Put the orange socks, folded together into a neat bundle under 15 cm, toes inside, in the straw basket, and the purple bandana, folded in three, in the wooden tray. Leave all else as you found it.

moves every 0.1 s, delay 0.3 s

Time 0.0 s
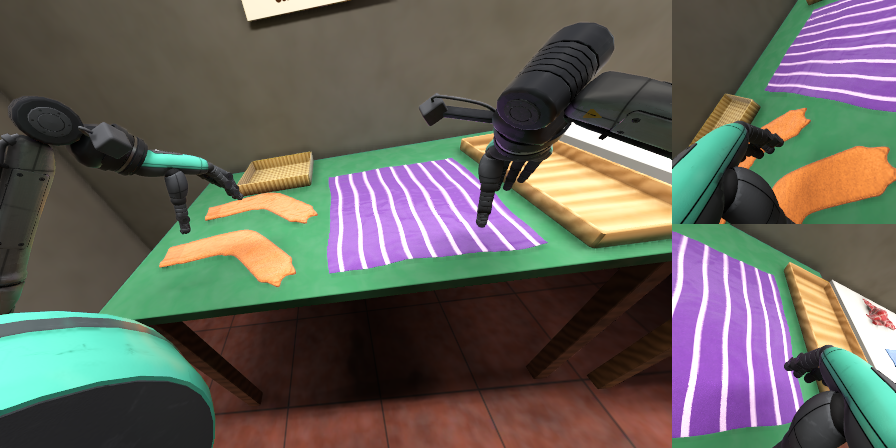C538 R557560332500600500554500584096t515488623i521606624m504606625r487607622l472604602e591537244 L431552339500600499446499416096t515512623i521394624m504394625r487393622l472396602e382560269 E533525

hold
R500496499e500493499 L500496499
R500488499e500478495 L499489499e504499505
R500479499501500500500e498465492 L499481498501500499500e506495507
R499474498501500499500e496460491 L499476498e505487506
R499472498e494460492 L499473498e504482507
R500475500e494465493 L500476500e503481505
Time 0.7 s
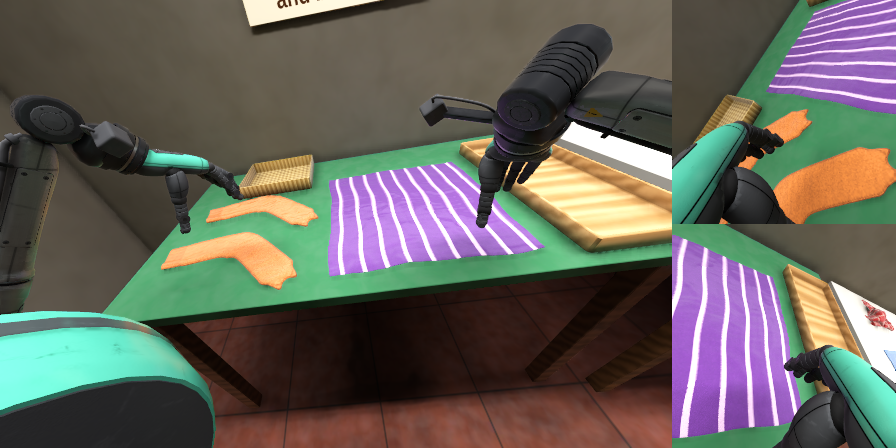C537 R557560333500600500554500584096t515488623i521606624m504606625r487607622l472604602e591536244 L432552340500600500446500416096t515512623i521394624m504394625r487393622l472396602e384562271 E533525

R500481500e494471494 L500481501e502482501
R500483500e494473494 L500481501e502482500
R500480500e494471494 L500479500e502481501
R501480500e494472495 L500480500e502482502
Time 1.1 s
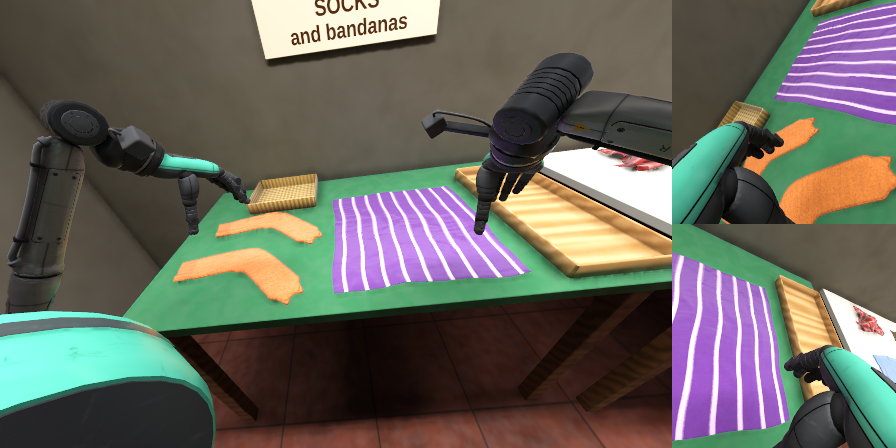C534 R561560337501600501554498584096t515488623i521606624m504606625r487607622l472604602e592531245 L435553346501600500445500416096t515512623i521394624m504394625r487393622l472396602e389568280 E533525

R501484500e495475495 L500483500e503484502
R501488501500500501500e495477496 L501486501500500501500e504487501
R500493501e495480496 L501492501e506491499
R500499500e497489498 L501498500499500500500e505498500
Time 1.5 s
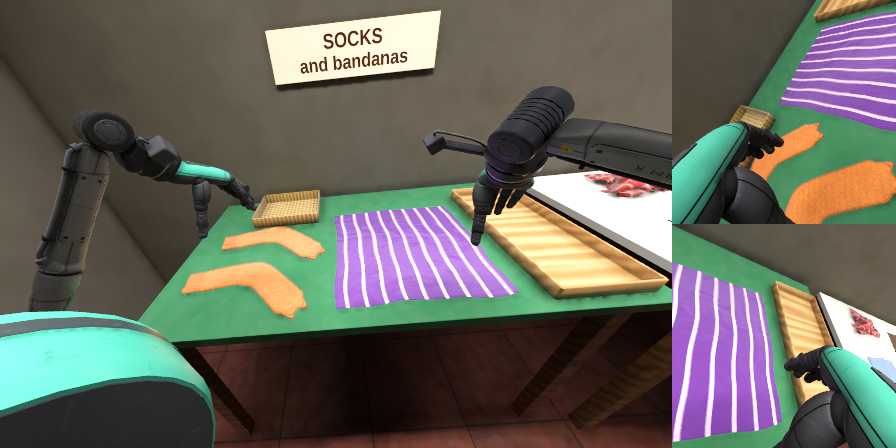C532 R564563341501600501555499584096t515488623i521606624m504606625r487607622l472604602e592529246 L438555350501600500445500417096t515512623i521394624m504394625r487393622l472396602e393569285 E533525

R500501500500500500500
hold
R500497501500500500500 L500498501
hold
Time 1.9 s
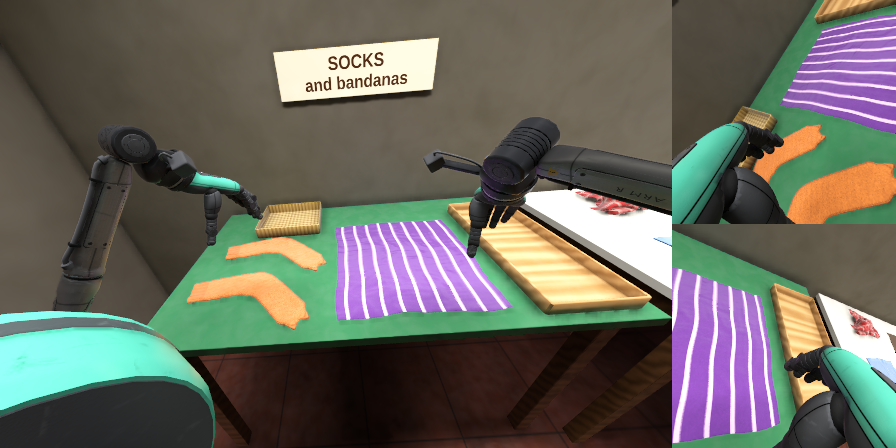C531 R566568344500600501555499584096t515488623i521606624m504606625r487607622l472604602e593529248 L441560353500600499444499417096t515512623i521394624m504394625r487393622l472396602e397574288 E533525

E494504
E473521
E443545
E416567
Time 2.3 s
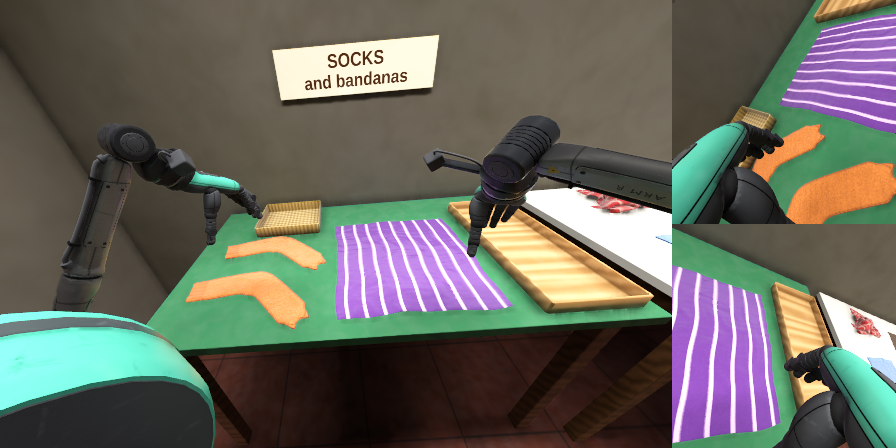C531 R566568344500600500555500584096t515488623i521606624m504606625r487607622l472604602e592529247 L441560353500600499444499417096t515512623i521394624m504394625r487393622l472396602e397574288 E533525

L500499500 E405575
E416566
E445543
hold
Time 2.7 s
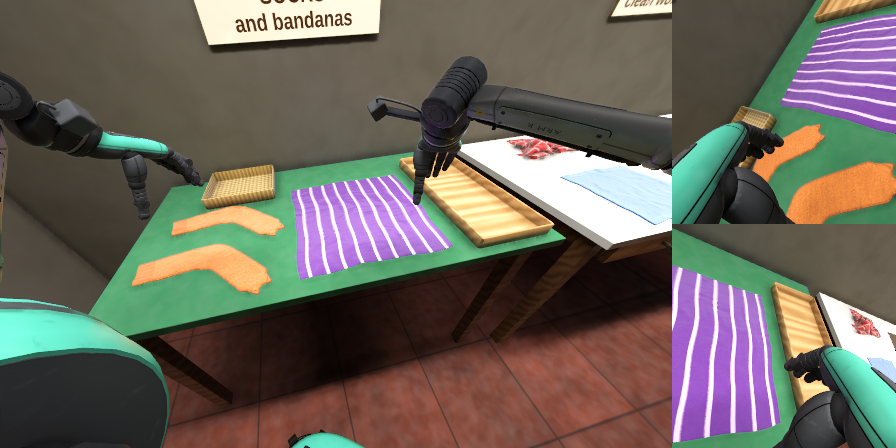C543 R536563359500600500533500594096t515488623i521606624m504606625r487607622l472604602e584524271 L412555337500600499466499406096t515512623i521394624m504394625r487393622l472396602e385569263 E519536

hold
hold
hold
hold
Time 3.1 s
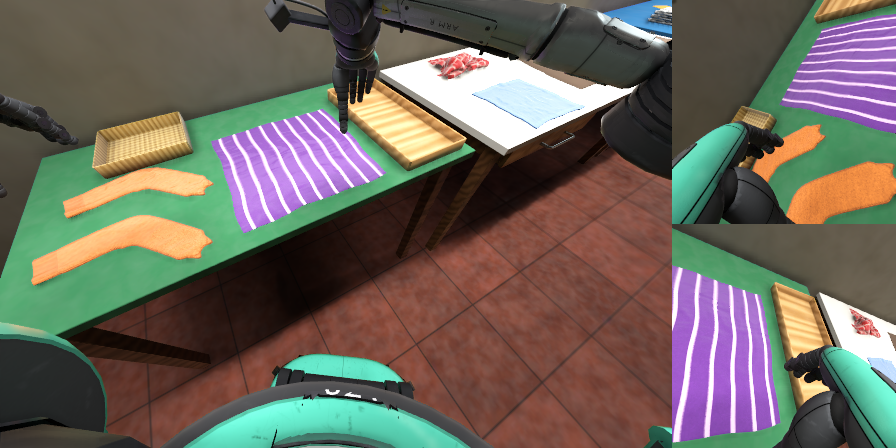C554 R504559366500600500510500600096t515488623i521606624m504606625r487607622l472604602e572520293 L388551316501600499489499401096t515512623i521394624m504394625r487393622l472396602e380565238 E505547

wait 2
B504505506
B510512516
B518521526
B524530536
B529537544
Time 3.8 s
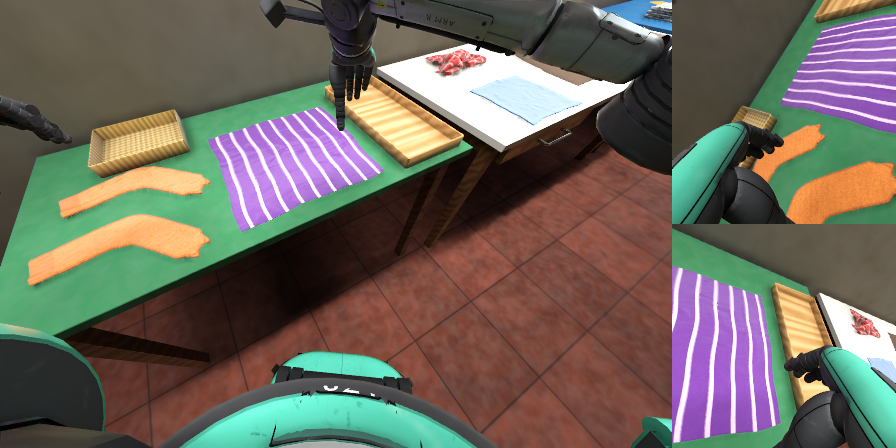C554 R503559367500600501509499600096t515488623i521606624m504606625r487607622l472604602e571520294 L388550316500600499490499401096t515512623i521394624m504394625r487393622l472396602e379565238 E505547

L497502502500500500500 B532541550
B534544554
B535546556
B534545554
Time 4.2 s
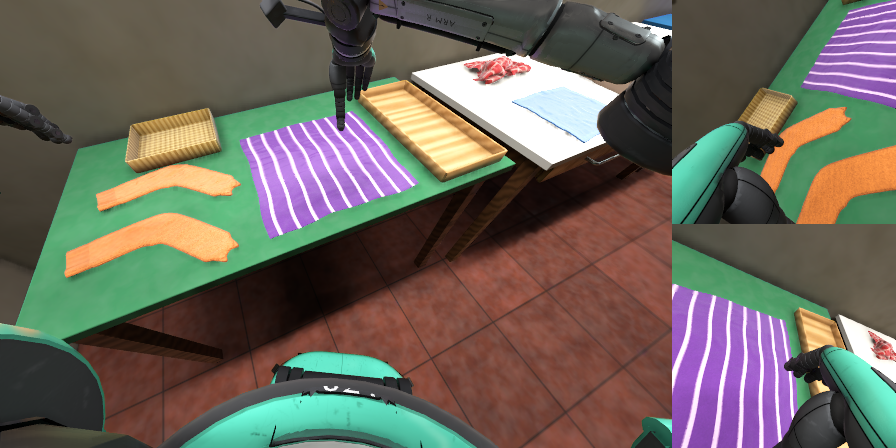C555 R503559366500600500509500600096t515488623i521606624m504606625r487607622l472604602e571520293 L388551315500600499490499401096t515512623i521394624m504394625r487393622l472396602e379565237 E505547

B532542551
B529537546
R502498498 B525531539
B519524530
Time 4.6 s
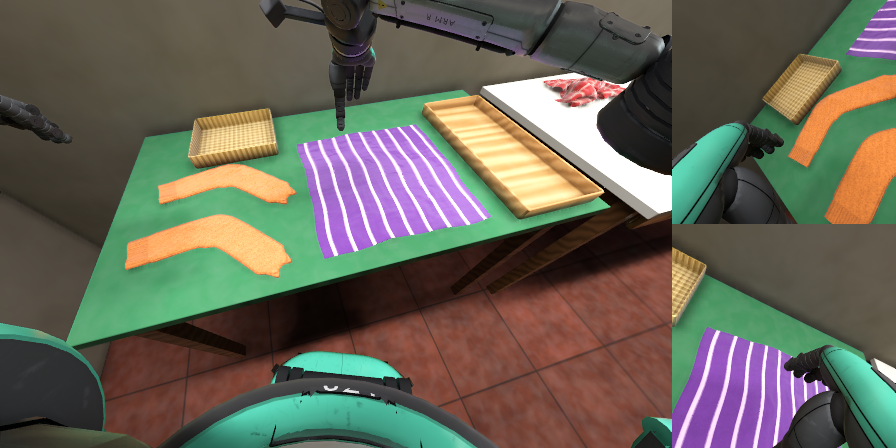C555 R503559366500600500509500600096t515488623i521606624m504606625r487607622l472604602e571520293 L388551316500600499490499400096t515512623i521394624m504394625r487393622l472396602e380565237 E505547

B513516519
B506507508
hold
hold
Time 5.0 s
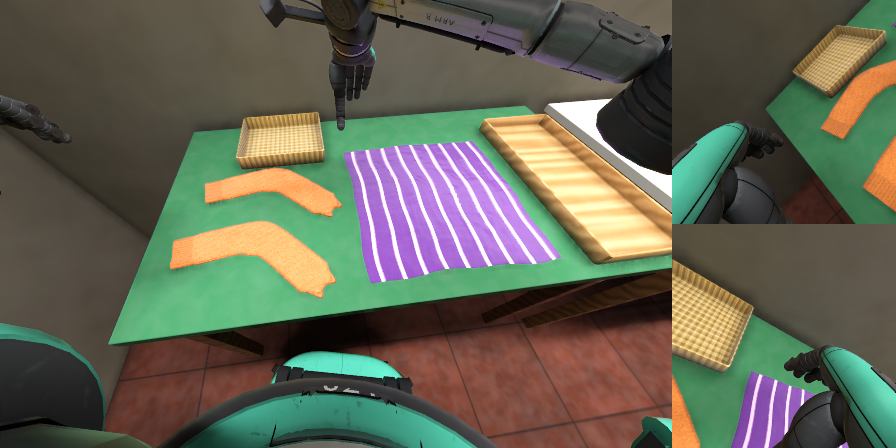C555 R503559366500600500509500600096t515488623i521606624m504606625r487607622l472604602e572520293 L388551315500600499490499401096t515512623i521394624m504394625r487393622l472396602e380565237 E505547

hold
hold
hold
Rt500505501i500495501m500495500r500495500l500497502 L501502503500502500500t500495501i500505501m500505500r500505500l500503502
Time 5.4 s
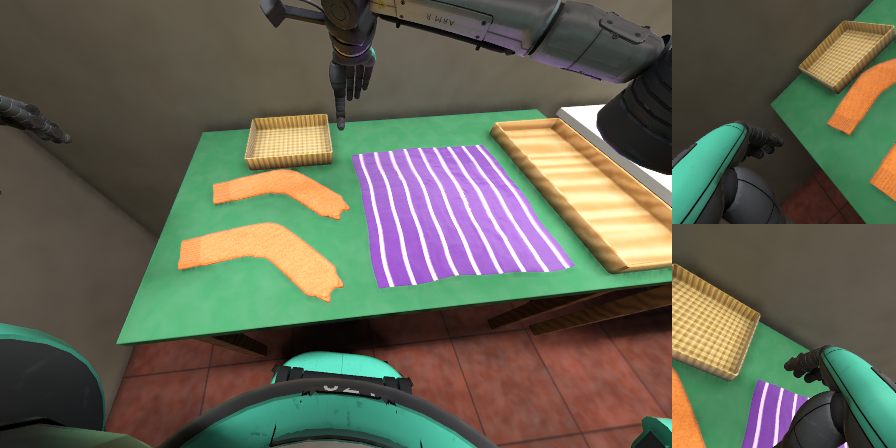C555 R503559367500600500509500600096t515488623i521606624m504606625r487607622l472604602e571520293 L388551316500600499490499401096t515512623i521394624m504394625r487393622l472396602e380565237 E505547

Rt500510501i500490501m500489500r500489500l500492504 L505504505500505500500t500490501i500510501m500511500r500511500l500508504e498496496
Rt500511501i500488501m500488500r500488500l500491504 L508508510501508500500t500489501i500512501m500512500r500512500l500509504e496493494
Rt500513500i500488500m500488500r500488500l501492504 L510513515501512500500t500487500i500512500m500512500r500512500l501508504e497495497
Rt500512500i500489500m500488500r500488500l501494503 L512518519500515500500t500488500i500511500m500512500r500512500l501506503e498496503
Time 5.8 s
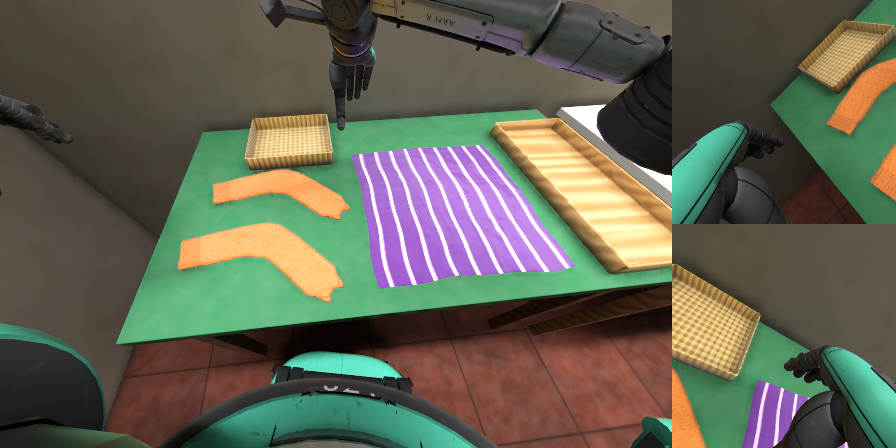C555 R503559367500600500509500600096t515489623i521604625m504605625r487606622l472604603e572520293 L388551316500600499489499401096t515511623i521396625m504395625r487394622l472396602e380565237 E505547

Rt500512500i500489500m500488500r500488500l500491503 L514518522500517499500t500488500i500511500m500512500r500512500l500509503e497494506
Rt500513500i500489500m500488500r500488500l500489502 L516519523501518499500t500487500i500512500m500512500r500512500l500511502
Rt500512500i500488500m500488500r500488500l500488500 L516519523501518499500t500488500i500512500m500512500r500512500l500512500e499496511
Rt500503500i500498500m500499500r500495500 L515520523501518499500t500496500i500501500m500501500r500505500e500496513
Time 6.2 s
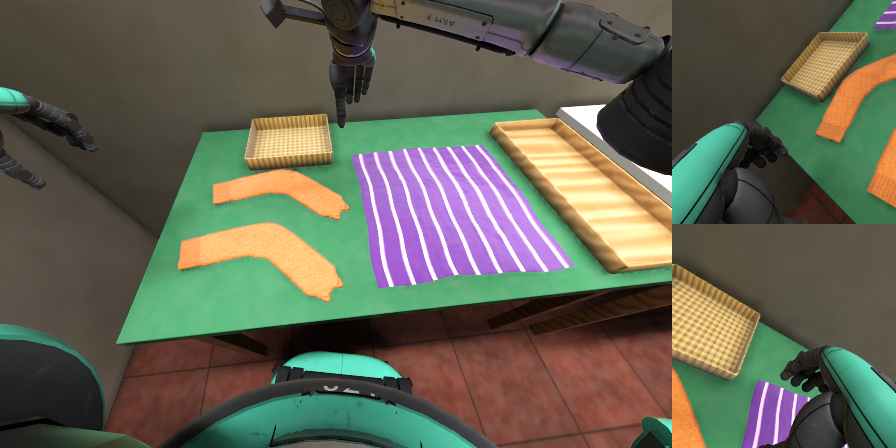C555 R503559367500600500509500600070t515504624i521589626m504590625r488590622l472594607e571520293 L392557322500600499472499404070t515496624i521411625m504410625r488410622l472406607e378562237 E505547

Rt501516498i500492499m500496499r500495500l500494498 L515519523502518500500t501483497i500508499m500504499r500505500l500506498e498491514
Rt500501500i500497500m500496500l499506499 L516520523502518500500t500499500i500503500m500504500l499494499
Rt500502500m500495500l500501500 L516520523501518499500t500499500i500502500m500501500l500499500
Rt500505499i500496500m500498500l500498500 L515519523501517499500t501487497i500509498m500506499l500502500
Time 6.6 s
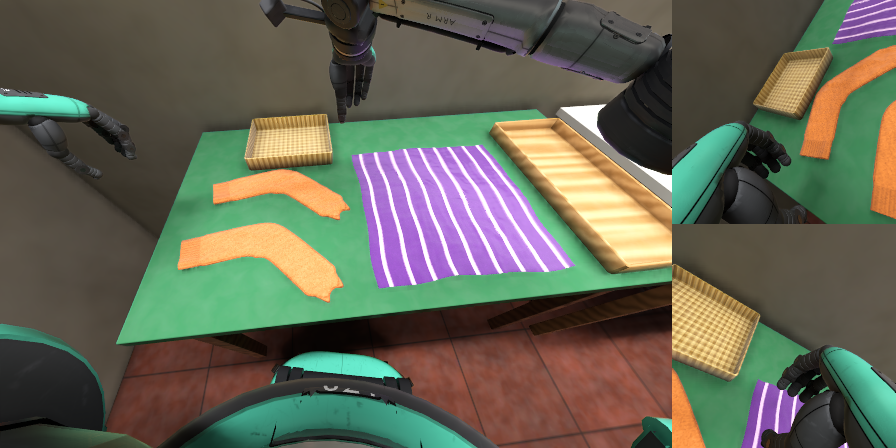C555 R503559367500600500509500600045t515517624i521577626m504577625r488577622l473579611e571520293 L398564331501600499450500413045t515483624i521424626m504423625r488423622l473421611e377559242 E505547

Rt500499500i500499500m500499500 L514520523501517499500t500501500i500501500m500501500e506498526
Ri500501500 L515523523501517499500i500499500e514512531
Ri500502500 L516526523501517499500t499509502
L516531524501516500500
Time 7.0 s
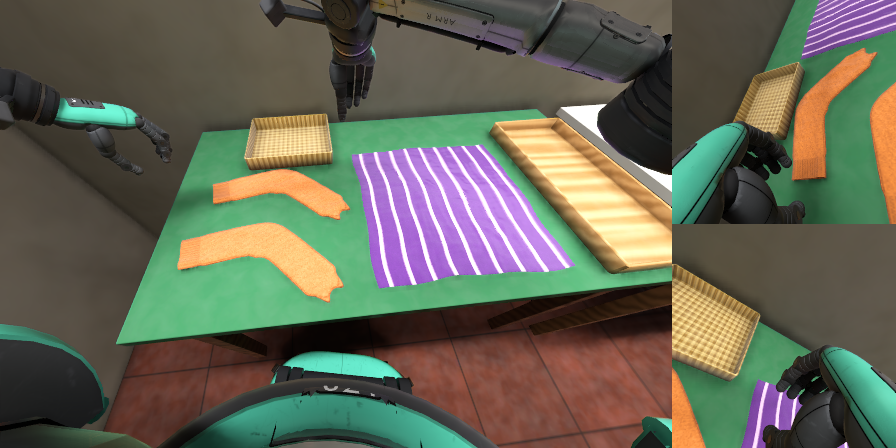C555 R503559367500600500509500600036t515522624i521573625m504574625r488574622l473579609e571520293 L406574342502600500426501432035t515477624i521428625m504425625r488426622l473421609e376552249 E505547

L516535523501515500500
L515534521501513500500
L513530518501510500500
L509522513501507500500
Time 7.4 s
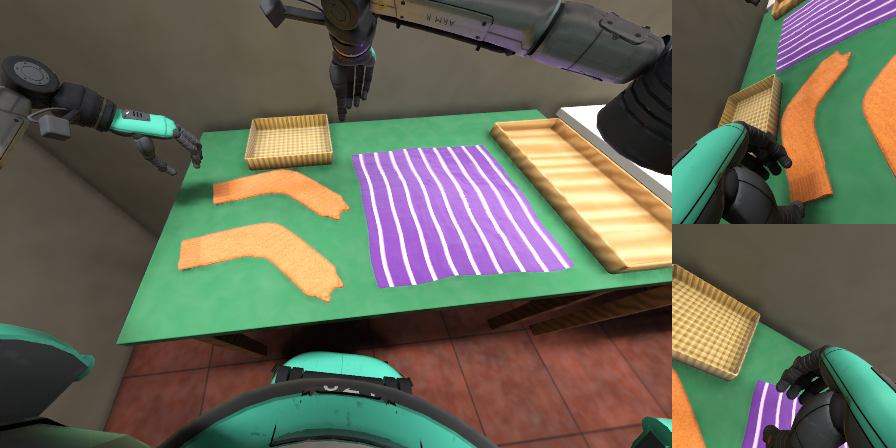C555 R503559367500600500509500600037t515521624i521573625m504573625r488574622l473576609e571520293 L412584351503600500413503451037t515478624i521427625m504427625r488426622l473424609e384559264 E505547

L505514507501505500500
L502506503
hold
hold
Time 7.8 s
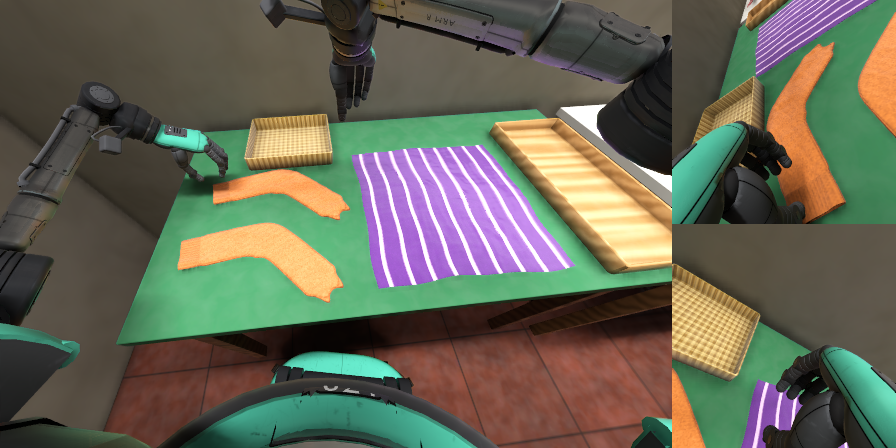C555 R503559367500600500509500600037t515521624i521573625m504573625r488574622l473576609e571520293 L418599360503600500405503468038t515479624i521427625m504427625r488426622l473424609e393563274 E505547

hold
hold
hold
R501499499 L501499499
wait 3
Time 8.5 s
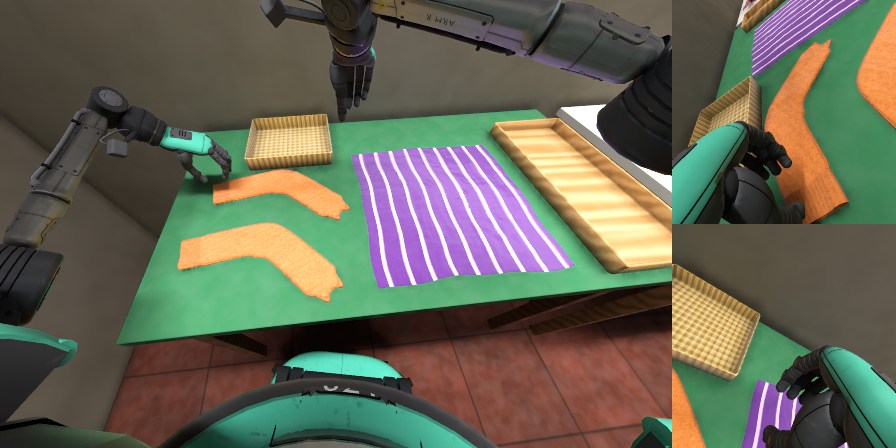C555 R503559367500600500509500600037t515521624i521573625m504573625r488574622l473576609e571520293 L419601361503600501405504470038t515479624i521427625m504427625r488426622l473424609e394564275 E505547

R499500500
R496502498499500503500
R491506496497500507500
R485509493495500511500e502505500 L500499500
R478512489493500516500e503505500
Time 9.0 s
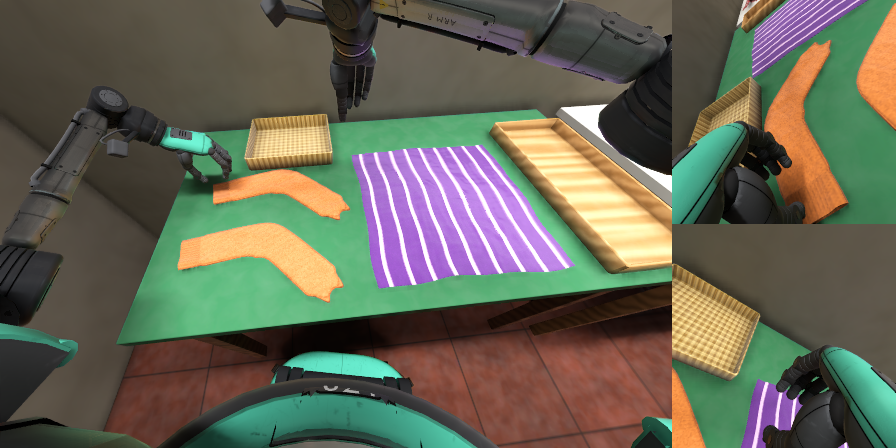C555 R503559366500600500509500600037t515521624i521573625m504573625r488574622l473576609e571520293 L419601361503600501405504470038t515479624i521427625m504427625r488426622l473424609e394564275 E505547

R471512485491501521500e504508500
R466511482488503526500e505512500
R462508479485504530500e506515499
R459503476481506534500e506517499
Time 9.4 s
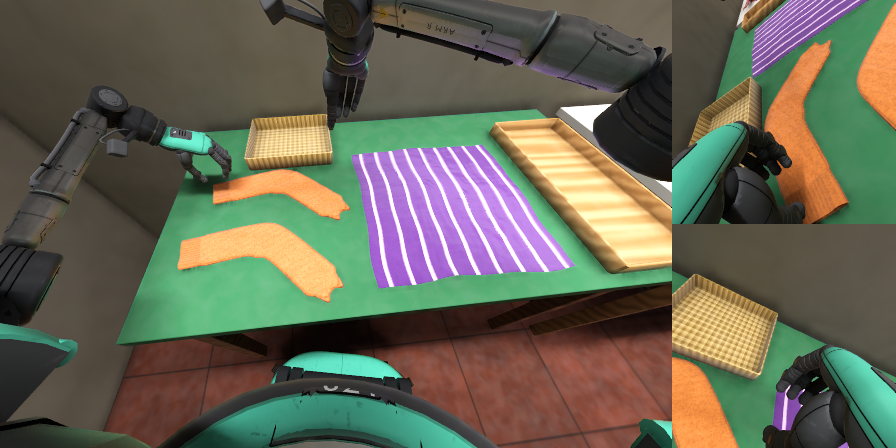C555 R496563363484598493508508599037t515521624i521573625m504573625r488574622l473576609e572522293 L419601361503600501405504470038t515479624i521427625m504427625r488426622l473424609e394564275 E505547

R458495476477509538500e507518498
R460488478473512541500e507520498
R464479482469516543500e508521497
R471472489464519544500e508523496
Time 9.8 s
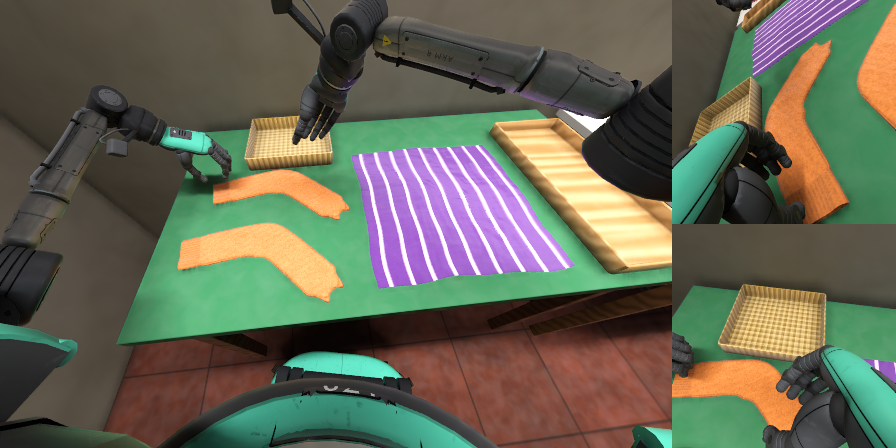C555 R477566354443578476505533594037t515521624i521573625m504573625r488574622l473576609e574528293 L419601361503600501405504470038t515479624i521427625m504427625r488426622l473424609e394564275 E505547

R482468499459521546500e509525494
R495468511455523546500e509525493
R508473523452525546500e509526491
R521484533448527545500e509527490
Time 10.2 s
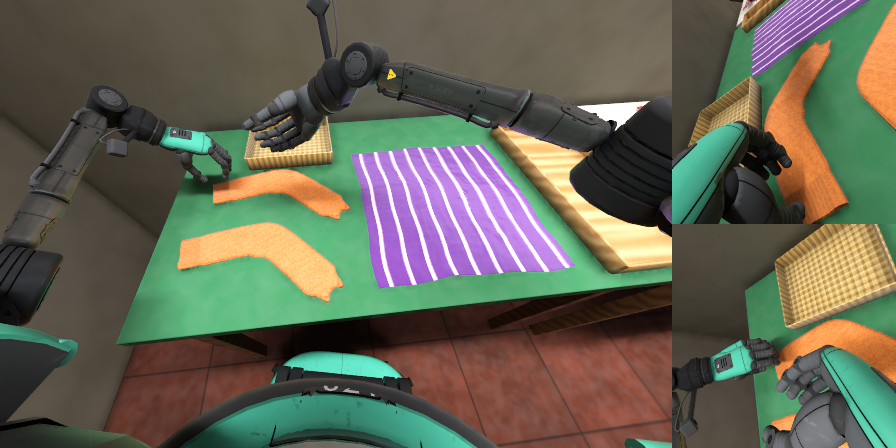C555 R460555346405515472491571570037t515521624i521573625m504573625r488574622l473576609e577537292 L419601361503600501405504470038t515479624i521427625m504427625r488426622l473424609e394564275 E505547

R533498541445528544500e509526489
R542514543444529543500
R547529540444529541500
R547541532445529539500
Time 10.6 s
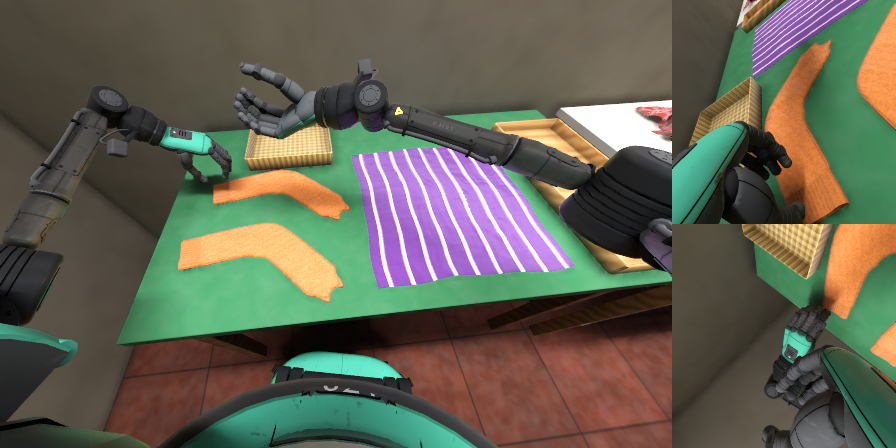C555 R463541357419447524451584521037t515521624i521573625m504573625r488574622l473576609e581547289 L419601361503600501405504470038t515479624i521427625m504427625r488426622l473424609e394564275 E505547

R544548522447528536500
R537550511450526534500
R530548501452525531500
R521543491455523528500
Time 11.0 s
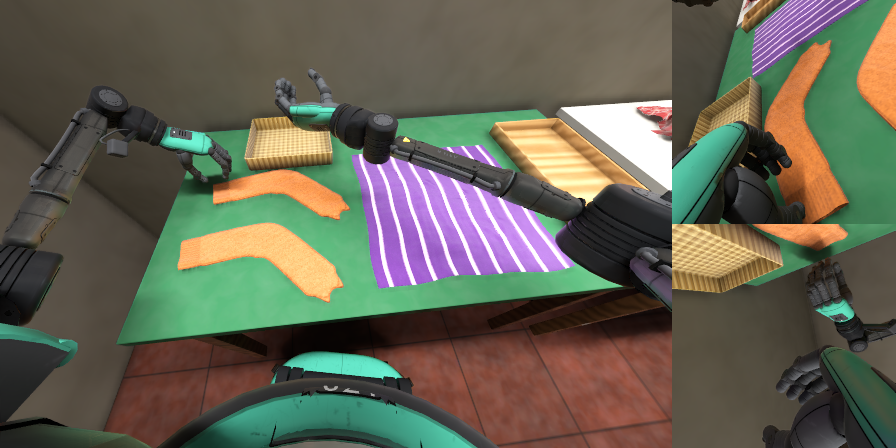C555 R485553377478465591410544495037t515521624i521573625m504573625r488574622l473576609e584556284 L419601361503600501405504470038t515479624i521427625m504427625r488426622l473424609e394564275 E505547

R512536483458520526500
R505529478461518524500
R499521474464515521500
R495515471466513517500e497500502
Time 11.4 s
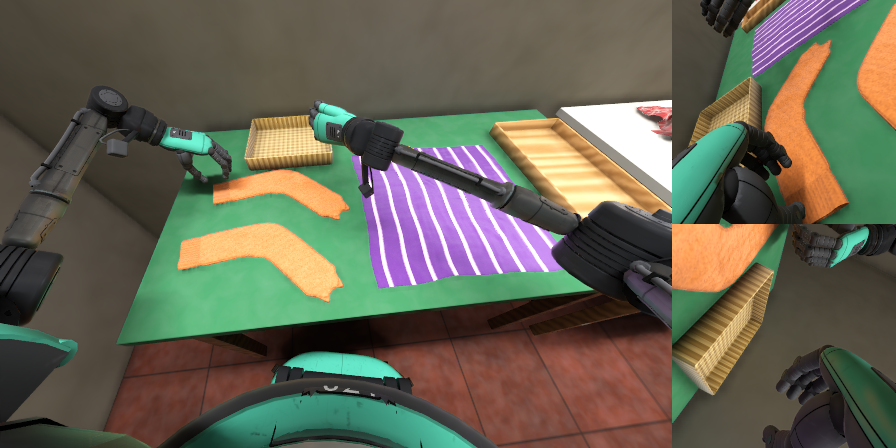C555 R499574379513527596401503513037t515521624i521573625m504573625r488574622l473576609e585560282 L419601361503600501405504470038t515479624i521427625m504427625r488426622l473424609e394564275 E505547

R493510470469511515500e497498503
R493505471472509513500e497499502
R493503473475507510500e497499501
R493500475479505508500e497499502
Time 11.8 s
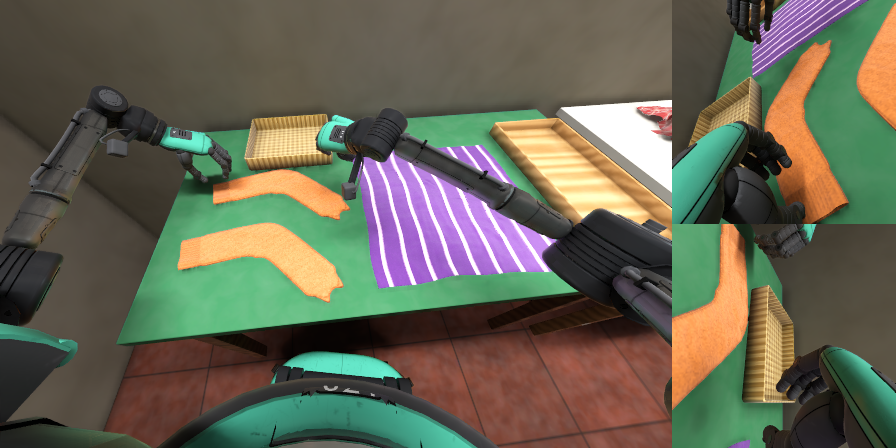C555 R500589366514582555412485545037t515521624i521573625m504573625r488574622l473576609e583563281 L419601361503600501405504470038t515479624i521427625m504427625r488426622l473424609e394564275 E505547

R494499478482504506500
R495498482486503505500
R496498487490502503500
R498498492494501502500
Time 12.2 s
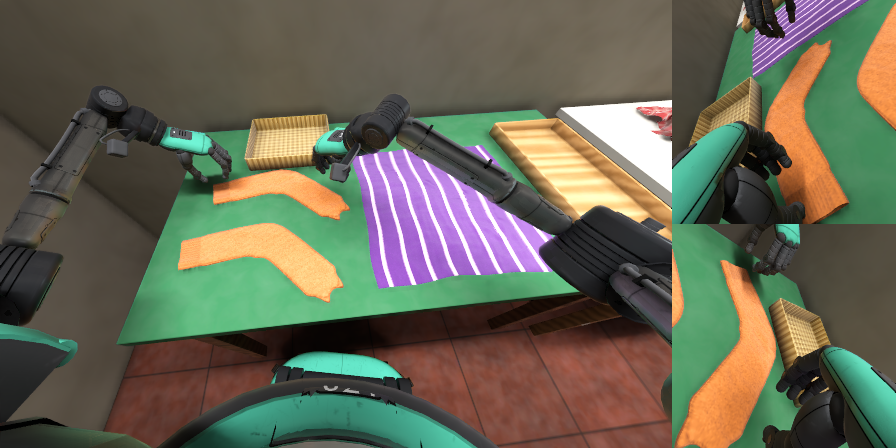C555 R497591354504597523419490558037t515521624i521573625m504573625r488574622l473576609e582562282 L419601361503600501405504470038t515479624i521427625m504427625r488426622l473424609e394564275 E505547

R499498497497501501500
hold
R500500500
hold
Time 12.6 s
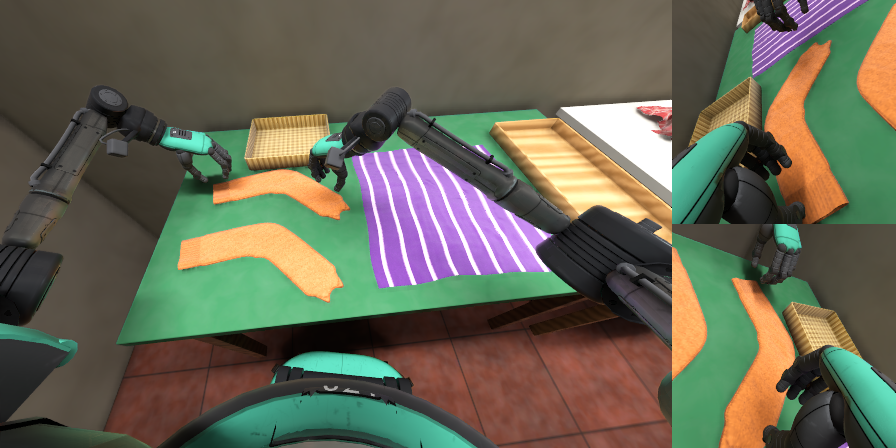C555 R494591346497600503422496563037t515521624i521573625m504573625r488574622l473576609e582563282 L419601361503600501405504470038t515479624i521427625m504427625r488426622l473424609e394564275 E505547

hold
R501502500 L500501500
R501506501 L501503500
R501514501 L504506500
R501521502500499500500 L505509501
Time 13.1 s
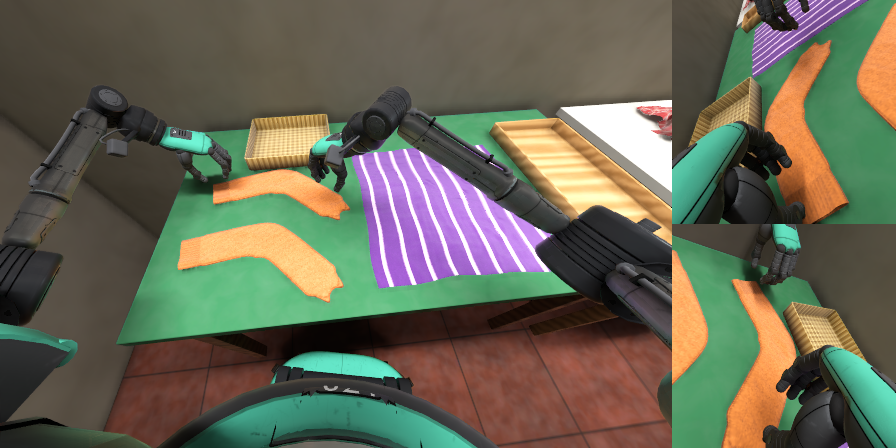C555 R494591345497600502422496563037t515521624i521573625m504573625r488574622l473576609e581563282 L419601361503600501405504470038t515479624i521427625m504427625r488426622l473424609e394564275 E505547

R502527503 L506511501500501500500
R501531503500499500500 L506513501
R501530502 L505515501
R501525502 L504515501
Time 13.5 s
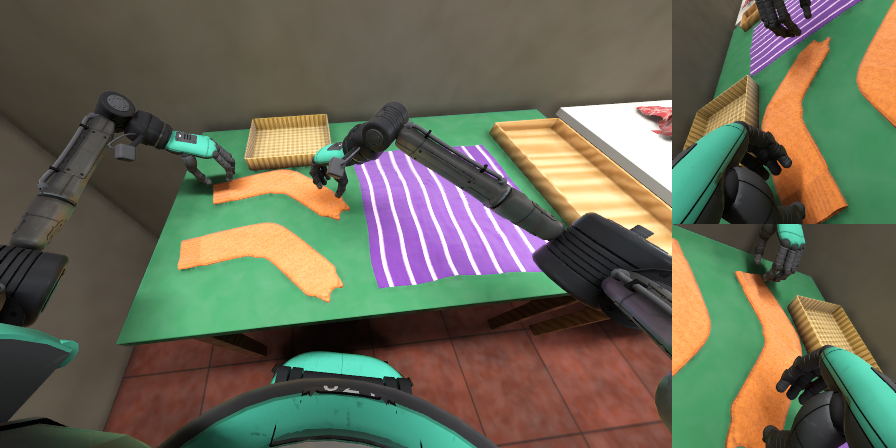C555 R495598346497600502422497562037t515521624i521573625m504573625r488574622l473576609e581565281 L421604361503600501405504471038t515479624i521427625m504427625r488426622l473424609e395565275 E505547

R501518501 L503512500
R500513500 L501510499
R500508500 L500508500
R500505500 L500505500
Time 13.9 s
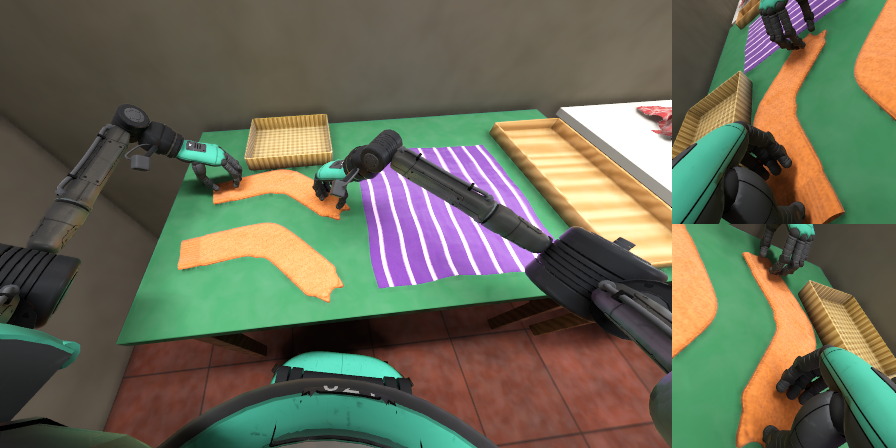C555 R495610347498600502422497562037t515521624i521573625m504573625r488574622l473576609e580569279 L423610362504600501404504471038t515479624i521427625m504427625r488426622l473424609e397567275 E505547

L500502500
hold
hold
R500502499 L500500500
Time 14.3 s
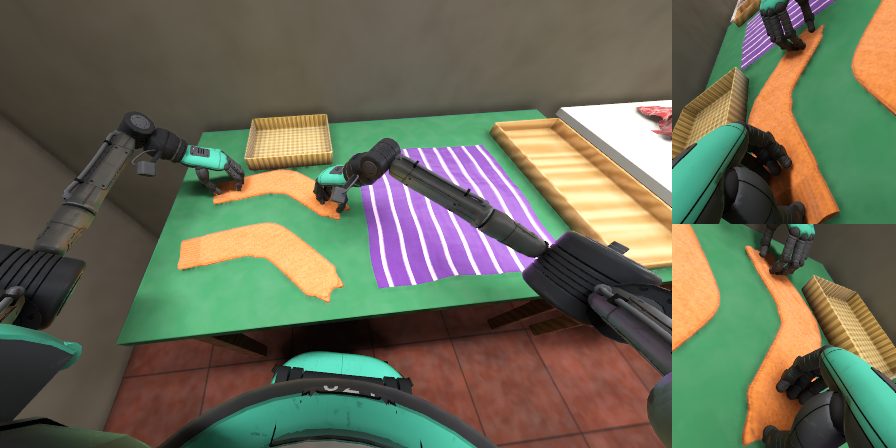C555 R495613348497600502422497562037t515521624i521573625m504573625r488574622l473576609e580571278 L423613362504600501404504471038t515479624i521427625m504427625r488426622l473424609e397568275 E505547

R500503499 L500501500
R500504500 L500503500
R500506500t500500501 L500504500
R501507500 L500505500
Rm500501500
R500508500
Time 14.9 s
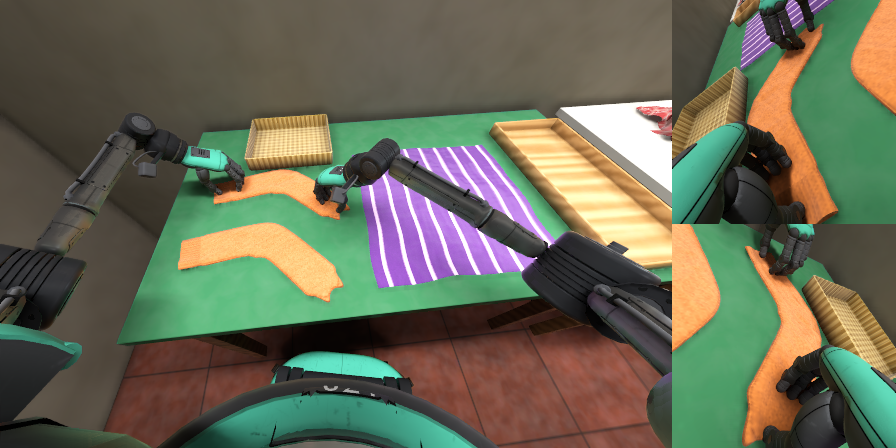C554 R495613348497600502422497562037t515521624i521573625m504573625r488574622l473576609e580571278 L423614362503600501404504471038t515479624i521427625m504427625r488426622l473424609e397568275 E505547

R500508500 Lt501501500
Rt500499500
hold
Rt500503500i500497500m500498500r500497500l500498500 Lt501498500i500502500m500502500r500503500l500502500
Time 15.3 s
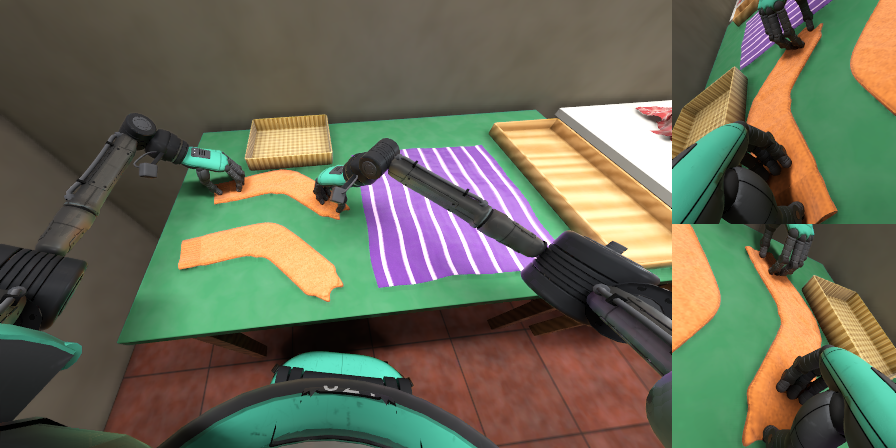C554 R495613348498600502422497562037t515521625i521573625m504573625r488574622l473576609e579571279 L423614362503600501404503471037t514479624i521427625m504427625r488426622l473424609e397568276 E505547

R499507501t500504500i500495500m500495500r500495500l500495500 L502504501t501496500i500504500m500505500r500505500l500505500
R498506502r500495500 L503504502i500504500r500505500
R497505503t500501500i500495500m500495500r500495500l500495500 L505504502i500504500m500505500r500505500l500505500
R496505504i500495500m500495500r500495500l500495500 L505504502t500496500i500504500m500505500r500505500l500505500
R497504503i500495500m500495500r500495500l500495500 L504504501i500504500m500505500r500505500l500505500
R498504502t501501500i500495500m500496500r500495500l500495500 L503504501t500496500i500504500m500505500r500505500l500505500
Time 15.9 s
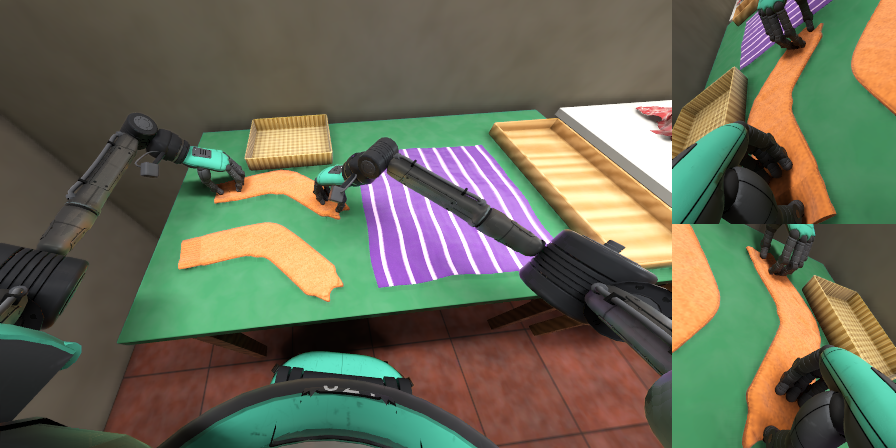C554 R495613348498600502422497562034t515521625i521569625m504570625r488569622l473572609e579571279 L423614362503600501404503471033t515478624i521430625m504431625r488430622l472428609e398568276 E505547

Ri500495500m500495500r500495500l500495500 L502504501t501496500i500504500m500505500r500505500l500505500
R499504501i500495500m500495500r500495500l500495500 L502504501t501495500i500504500m500505500r500505500l500505500
R499504501i500495500m500495500r500495500l500495500 Li500504500m500505500r500505500l500505500
R498504502i500494500m500495500r500495500l500495500 L502504501t501495500i500504500m500505500r500505500l500505500
